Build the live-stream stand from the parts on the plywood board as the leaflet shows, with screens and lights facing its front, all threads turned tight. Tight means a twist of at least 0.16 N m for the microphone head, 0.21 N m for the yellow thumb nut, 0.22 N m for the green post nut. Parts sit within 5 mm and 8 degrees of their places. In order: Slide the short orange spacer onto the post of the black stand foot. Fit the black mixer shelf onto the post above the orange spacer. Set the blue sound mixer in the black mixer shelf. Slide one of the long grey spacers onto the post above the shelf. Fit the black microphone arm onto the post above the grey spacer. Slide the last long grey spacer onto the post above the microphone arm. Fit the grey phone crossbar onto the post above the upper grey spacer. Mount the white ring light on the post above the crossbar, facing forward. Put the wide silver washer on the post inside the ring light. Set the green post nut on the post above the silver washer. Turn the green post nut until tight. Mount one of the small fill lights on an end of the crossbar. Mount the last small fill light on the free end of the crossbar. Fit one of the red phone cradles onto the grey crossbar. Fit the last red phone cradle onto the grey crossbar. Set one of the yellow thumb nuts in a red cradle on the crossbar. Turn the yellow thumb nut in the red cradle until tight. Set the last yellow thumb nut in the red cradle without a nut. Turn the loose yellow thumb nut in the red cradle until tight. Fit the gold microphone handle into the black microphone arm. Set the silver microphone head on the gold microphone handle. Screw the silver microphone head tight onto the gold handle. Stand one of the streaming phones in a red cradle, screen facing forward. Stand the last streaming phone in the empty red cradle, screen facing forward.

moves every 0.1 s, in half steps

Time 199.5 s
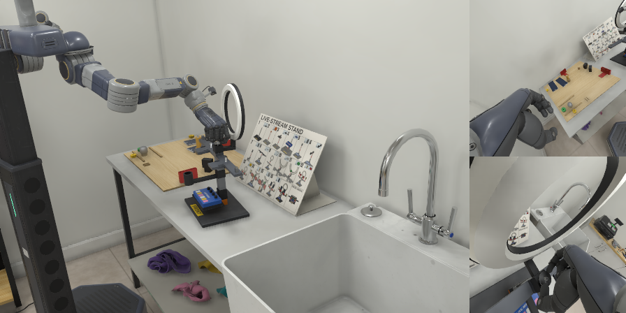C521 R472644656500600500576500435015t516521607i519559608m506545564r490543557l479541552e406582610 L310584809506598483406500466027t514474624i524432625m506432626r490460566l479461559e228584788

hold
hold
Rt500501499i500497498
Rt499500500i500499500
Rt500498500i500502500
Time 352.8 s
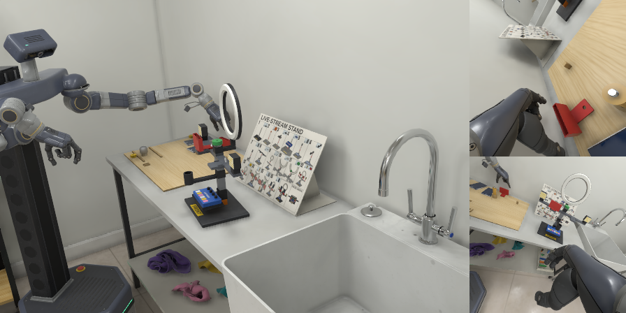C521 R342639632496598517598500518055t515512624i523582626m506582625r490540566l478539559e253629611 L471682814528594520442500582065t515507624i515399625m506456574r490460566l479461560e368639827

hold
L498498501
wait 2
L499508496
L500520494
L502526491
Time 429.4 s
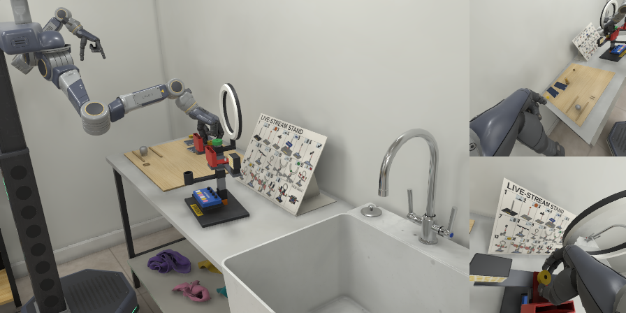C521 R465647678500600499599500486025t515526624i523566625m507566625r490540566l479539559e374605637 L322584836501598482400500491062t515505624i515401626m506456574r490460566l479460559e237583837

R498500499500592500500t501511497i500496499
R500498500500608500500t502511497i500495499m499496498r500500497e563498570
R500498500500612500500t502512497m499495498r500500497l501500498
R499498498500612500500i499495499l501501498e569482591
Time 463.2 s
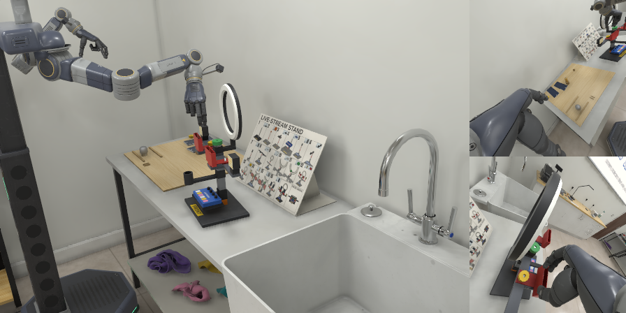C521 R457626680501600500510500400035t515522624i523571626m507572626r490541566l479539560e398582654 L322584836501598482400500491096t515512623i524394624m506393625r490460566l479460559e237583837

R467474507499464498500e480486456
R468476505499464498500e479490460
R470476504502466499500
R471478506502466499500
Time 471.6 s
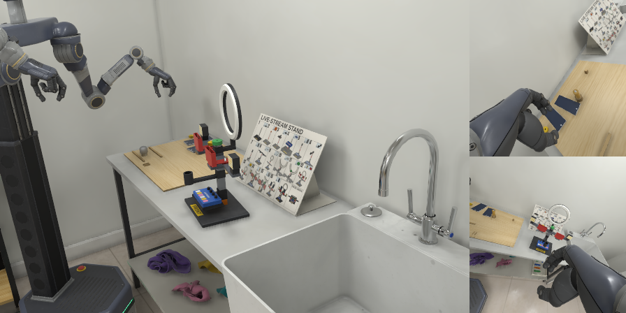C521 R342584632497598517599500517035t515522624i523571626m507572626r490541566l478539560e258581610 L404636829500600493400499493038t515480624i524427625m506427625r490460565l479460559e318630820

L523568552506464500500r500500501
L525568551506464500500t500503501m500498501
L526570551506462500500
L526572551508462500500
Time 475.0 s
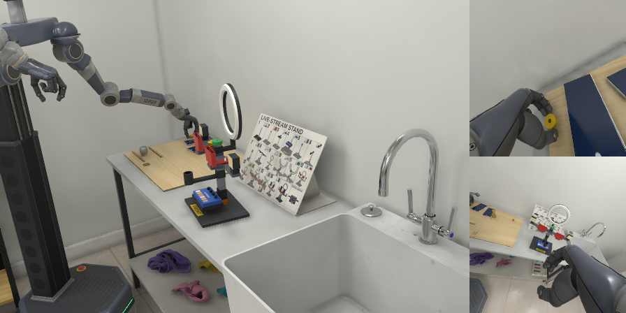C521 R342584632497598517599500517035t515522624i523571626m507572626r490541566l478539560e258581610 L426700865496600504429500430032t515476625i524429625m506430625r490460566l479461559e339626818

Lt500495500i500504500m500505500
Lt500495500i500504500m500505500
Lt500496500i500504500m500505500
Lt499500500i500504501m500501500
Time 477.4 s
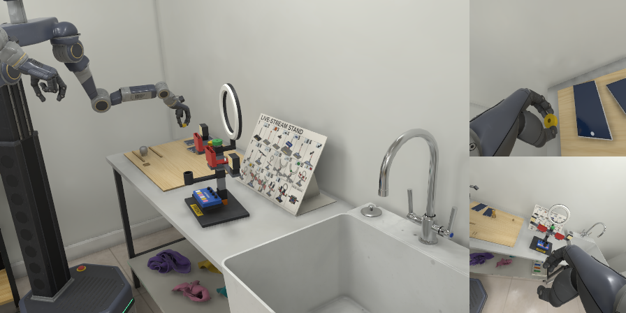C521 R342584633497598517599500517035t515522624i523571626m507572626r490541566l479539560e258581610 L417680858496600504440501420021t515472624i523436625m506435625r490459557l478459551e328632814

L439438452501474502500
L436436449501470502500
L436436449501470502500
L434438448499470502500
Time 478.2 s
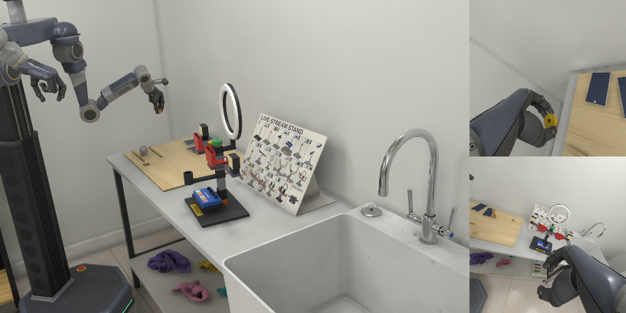C521 R342584632497598517599500517035t515522624i523571626m507572626r490541566l479539560e258581610 L391654836495600503475502403021t515472624i523436625m506435625r490457556l478458551e318639798

L473474478498494501500
L485488490
Lt500488497m500507497
Lt500490498i500505499m500506498
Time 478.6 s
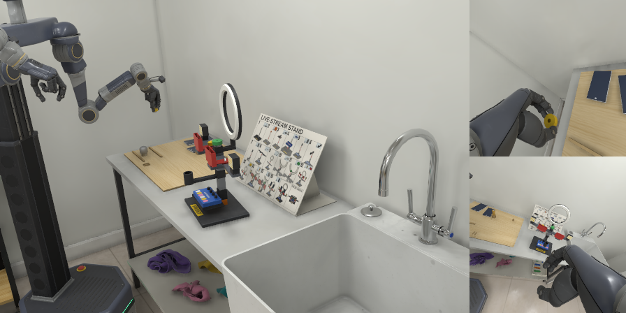C521 R342584632497598517599500517035t515522624i523571626m507572626r490541566l479539560e258581610 L388652834495600502476501403021t515472624i523436625m506435625r490457556l478458551e317640796

hold
Lm500505498
hold
L499500502
hold
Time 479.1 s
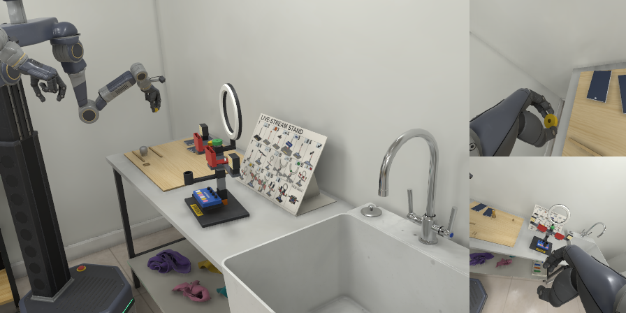C521 R342584632497598517599500517035t515522624i523571626m507572626r490541566l479539560e258581610 L388652834495600502476501403022t515472625i524436625m506435625r490457556l478458551e317640796

hold
hold
B501498500
B503495501
L500500500 B505491503
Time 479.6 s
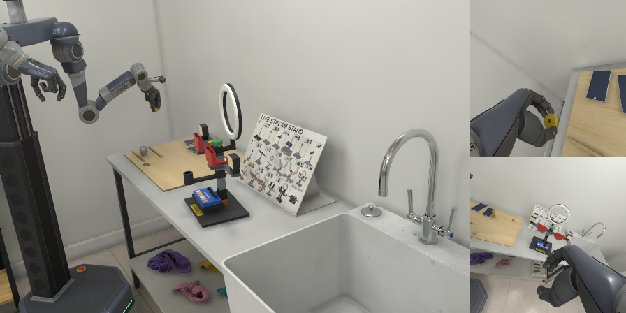C521 R343584632497599517599500517035t515522624i523571626m507572626r490541566l479539560e258581609 L388652833495600502476501403022t515472625i524436625m506435625r490457556l478458551e317640795

B506488504
B508484504
B510480505
B512477507
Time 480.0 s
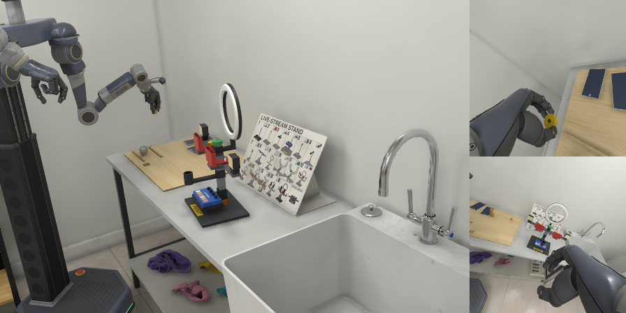C521 R346584624497599517598500519035t515522624i523571626m507572626r490541566l479539560e262581601 L389652826495600502478501403022t515472625i524436625m506435625r490457556l478458551e318640789

B514474508
B516471508
B517468509
B518464510
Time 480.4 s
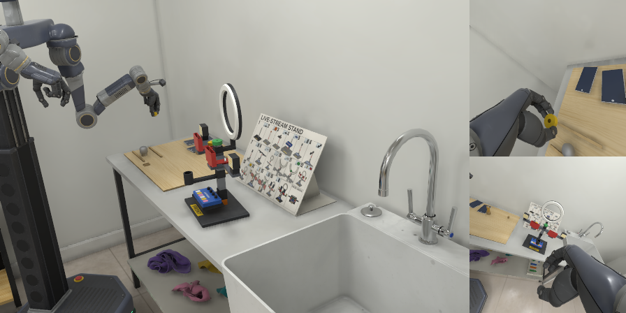C521 R353584611496599517598500521035t515522624i523571626m507572626r490541566l479539560e268581587 L390652814495600502480501402022t515472625i524436625m506435625r490457556l478458551e320640776

B520461511
B522459512
B524456513
B525453513
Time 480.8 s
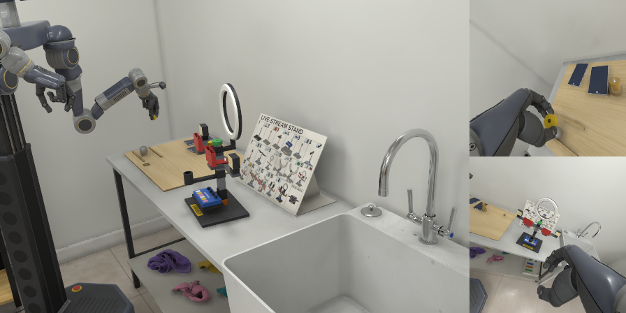C521 R362584593496599517597500525035t515522624i523571626m507572626r490541566l479539560e278581567 L391652798495600502484501401022t515472625i524436625m506435625r490457556l478458551e323640757

B526451514
B527449515
B529446515
B530444516
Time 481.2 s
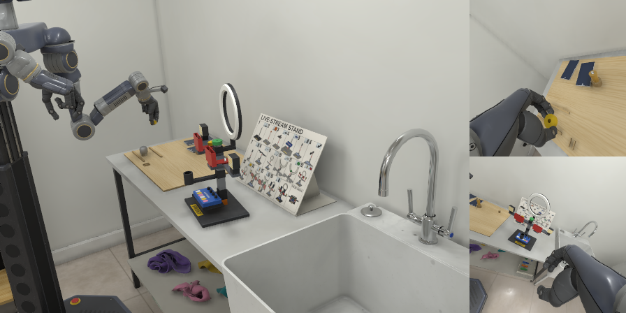C521 R375584571495599517596500529035t515522624i523571626m507572626r490541566l479539560e292581542 L395652777495600501489501401022t515472625i524436625m506435625r490457556l478458551e328640734

B531443517
B531441517
B532439517
B533438518
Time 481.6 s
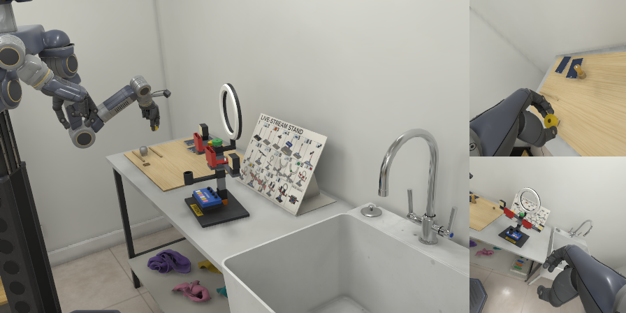C521 R390584547494598516594500535035t515522624i523571626m507572626r490541566l479539560e309581514 L399652754494600501494501400022t515472625i524436625m506435625r490457556l478458551e335640707

B534437518
B535436518
B535436518
B535435519
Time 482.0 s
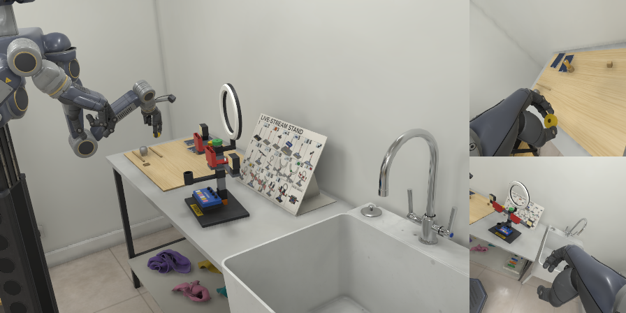C521 R409584522493598516592500540035t515522624i523571626m507572626r490541566l479539560e329581484 L406652729494600501500501400022t515472625i524436625m506435625r490457556l478458551e344640679

B535434519
B535434519
B535435519
B535435519
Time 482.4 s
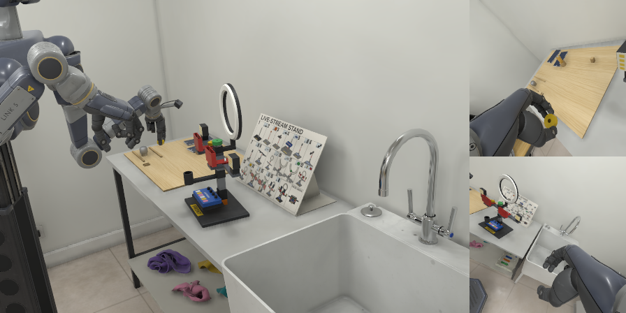C521 R429584498492598516589500545035t515522624i523571626m507572626r490541566l479539560e352581456 L414652704494600501506501400022t515472625i524436625m506435625r490457556l478458551e355640651

B535435518
B535435518
B534436518
B534438518
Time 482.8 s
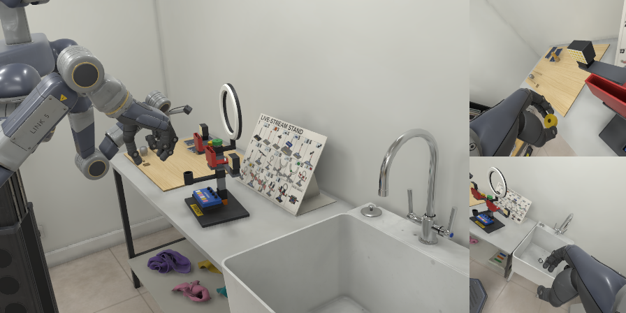C521 R450584475491598515587500550035t515522624i523571626m507572626r490541566l479539560e375581428 L423652680494600500511501401022t515472625i524436625m506435625r490457556l478458551e368640624

B533439518
L497500503 B532440517
B531442517
B530444516
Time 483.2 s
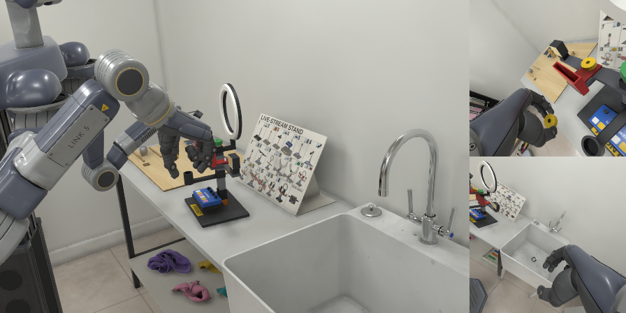C521 R470584455491598515584500555035t515522624i523571626m507572626r490541566l479539560e399581405 L433652659494600500516501401022t515472625i524436625m506435625r490457556l478458551e381640599

B529445516
B528447515
B527449514
B526452514
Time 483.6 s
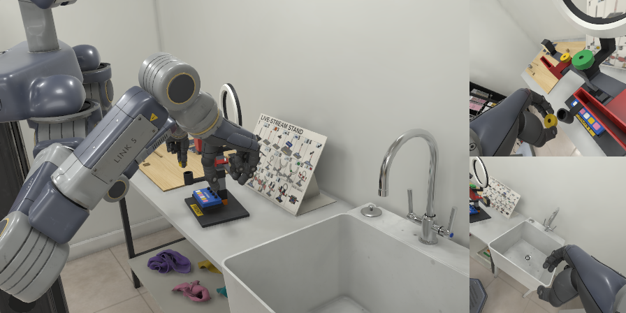C521 R489584439490598514581500558035t515522624i523571626m507572626r490541566l479539560e420581384 L442652640494600500521501402022t515472625i524436625m506435625r490457556l478458551e393640578

B525455513
B523457512
B521460511
B519463511
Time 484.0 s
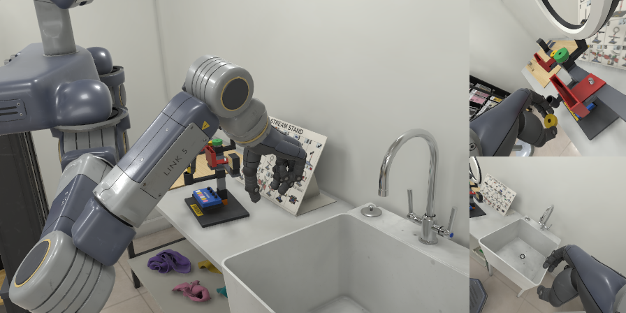C521 R505584426489598514579500561035t515522624i523571626m507572626r490541566l479539560e439581369 L451652626494600500525501403022t515472625i524436625m506435625r490457556l478458551e404640561

B518466510
B516469509
B515472508
B513475507
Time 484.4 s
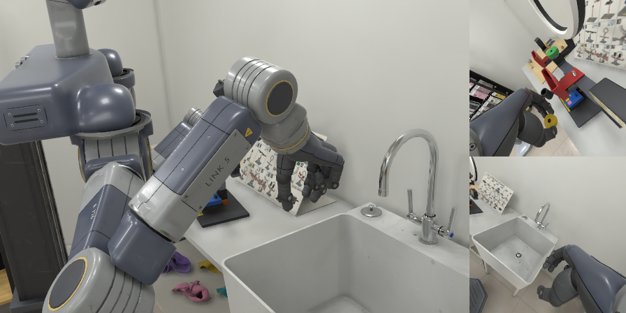C521 R516584418489598514577500564035t515522624i523571626m507572626r490541566l479539560e452581358 L457652616494600499527501404022t515472625i524436625m506435625r490457556l478458551e412640549

B511479506
B509482505
B508485504
B506489503
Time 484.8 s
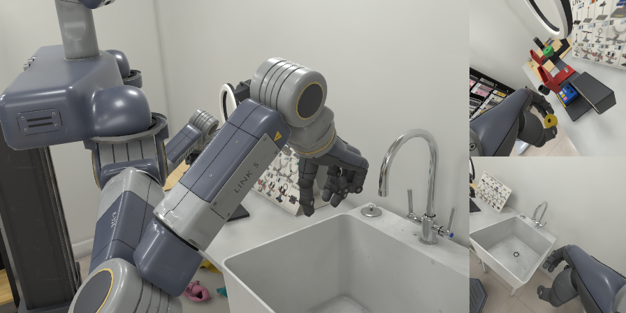C521 R523584413489598513576500565035t515522624i523571626m507572626r490541566l479539560e460581352 L460652610494600499529501404022t515472625i524436625m506435625r490457556l478458551e417640542

B504493502
hold
hold
hold
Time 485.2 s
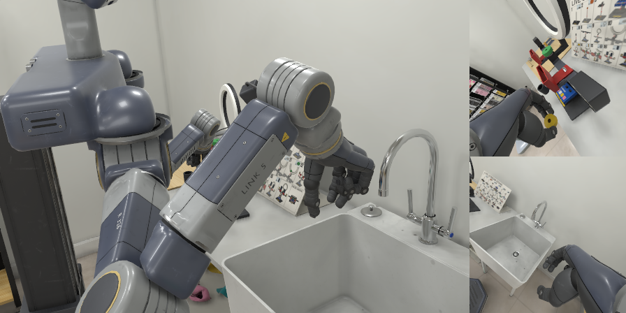C521 R524584412489598513576500565035t515522624i523571626m507572626r490541566l479539560e462581350 L461652610494600499529501404022t515472625i524436625m506435625r490457556l478458551e419640541

hold
hold
hold
L498482501500498500500
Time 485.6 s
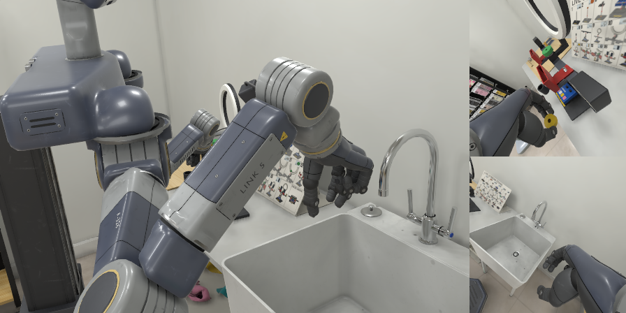C521 R524584412489598513576500565035t515522624i523571626m507572626r490541566l479539560e462581351 L461652610494600499529501404022t515472625i524436625m506435625r490457556l478458551e419640541

L497464503500494500500
L497452505500490500500
L500448508500486500500t501489497i498505498m501505498
L503456510500488500500
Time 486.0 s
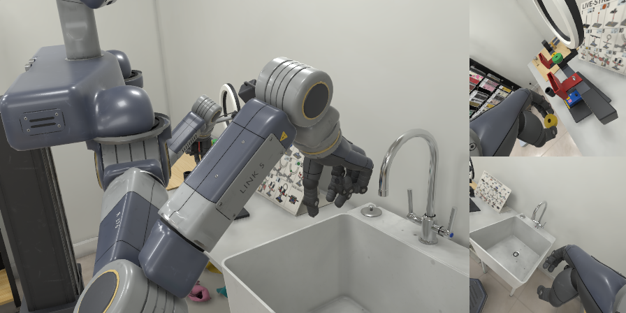C521 R524584413489598513576500565035t515522624i523571626m507572626r490541566l479539560e462581351 L461641611494600499537501407022t515472625i523436625m506435625r490457556l478458551e420637551

L507464511500490500500e529488531
L505468511500490500500e558498501
L508470514500490500500e583502483
L511470518500488500500e589494484
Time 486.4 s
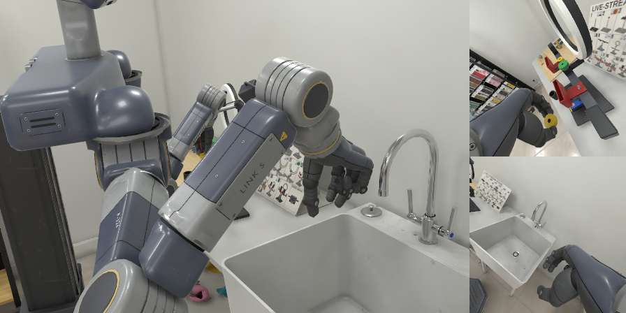C521 R524584413489598513576500565035t515522624i523571626m507572626r490541566l479539560e462581351 L463634614495600499544501410022t515472624i523436625m507435625r490457556l478458551e432636553

L514472521500486500500e578484497
L517476524500486500500e562480508
L521482530500484500500e550476517
L524488533500484500500e545474521
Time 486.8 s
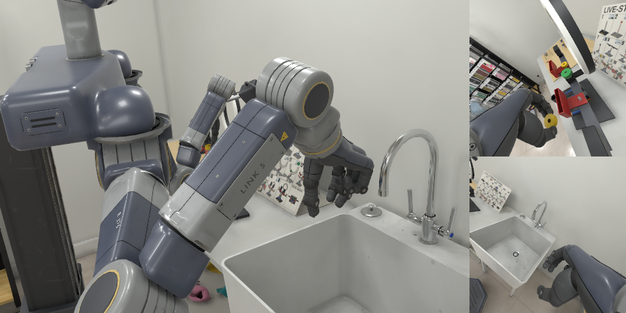C521 R524584412489598513576500565035t515522624i523571626m507572626r490541566l479539560e462581351 L468629620495600497554501416022t515472624i523436625m507435625r490457556l478458551e447632554

L527494536500484500500e545474519
L529498538500482500500e545472514
L531504537502482499500e539470514
L531510537502484499500e531472516
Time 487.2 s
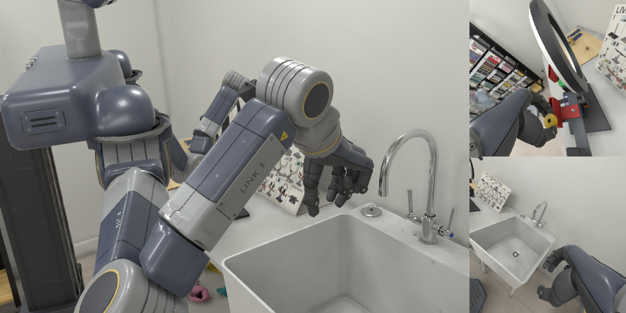C521 R524584413489598513576500565035t515522624i523571626m507572626r490541566l479539560e462581351 L475630628495600497565501424022t515472624i523436625m507435625r490457556l478458551e456625558

L526516534500486500500
L521520530500486500500t501488497m499506498
L515526523502488499500t502487496i499506498
L511532516502490499500t501489498i500505499m499505499
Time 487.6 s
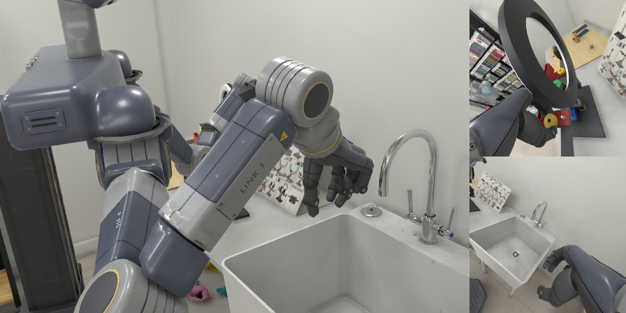C521 R524584413489598513576500565035t515522624i523571626m507572626r490541566l479539560e462581351 L480635634495600496572501431022t515472624i523436625m506435625r490457556l478458551e460621561

L505534511500492500500
L502532506500494500500
L499522502m500506498
hold
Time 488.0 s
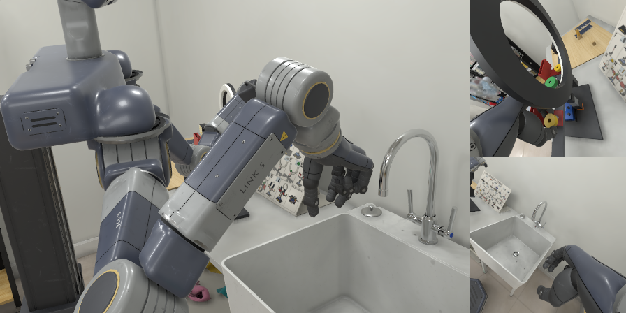C521 R524584413489598513576500565035t515522624i523571626m507572626r490541566l479539560e462581351 L481641635495600496575501433022t515472625i524436625m506434626r490457556l478458551e461621561

hold
hold
hold
L489502507501498498500
L483506513501498496500
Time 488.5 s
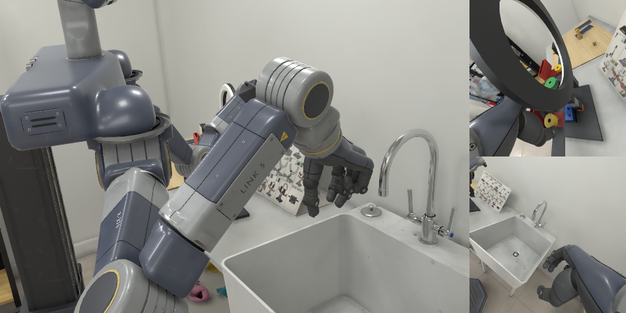C521 R524584412489598513576500565035t515522624i523571626m507572626r490541566l479539560e462581351 L480642636496600497575501434022t515472625i524436625m506434626r490457556l478458551e460621561

L485510513499500496500
L488512510499500496500
L493508504
L496504501
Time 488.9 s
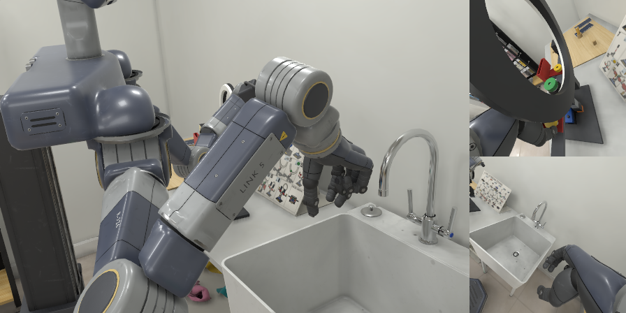C521 R524584413489598513576500565035t515522624i523571626m507572626r490541566l479539560e462581351 L478644638498600496575499434022t515472625i524436625m506434626r490457556l478458551e459622561

L498504499
L498508499
L498508499
L498508501
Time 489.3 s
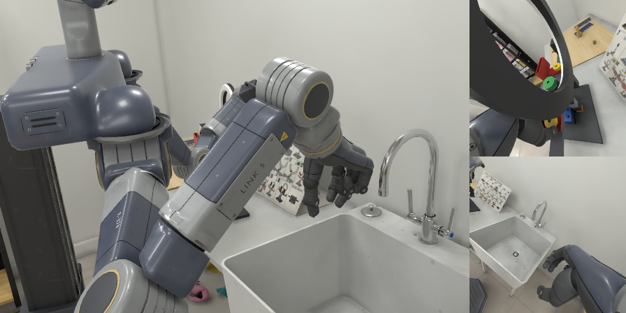C521 R524584412489598513576500565035t515522624i523571626m507572626r490541566l479539560e462581351 L478645638498600496575499434022t515472625i524436625m506434626r490457556l478458551e459622561

L498506501
L498504499
L498504499
L498504499500508500500t499488496i499506498
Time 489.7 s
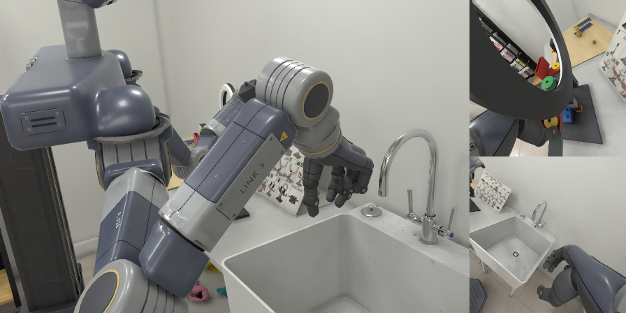C521 R524584412489598513576500565035t515522624i523571626m507572626r490541566l479539560e462581351 L478646638498600496574499433022t516472625i524436625m506435625r490457556l478458551e459622561

L498502499500546500500t499486495m500507497
L498504499500588500500t499485495i499507498
L497502497502608499500
L495502497502612499500
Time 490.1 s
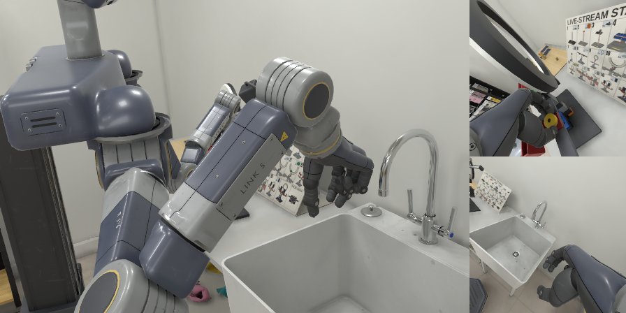C521 R524584412489598513576500565035t515522624i523571626m507572626r490541566l479539560e462581351 L478646638497600499519499402021t516471624i524436625m506435625r490457556l478458551e449630555

L495502497502610501500
L495502497504610501500
L496502499502612499500
L496500499502604499500
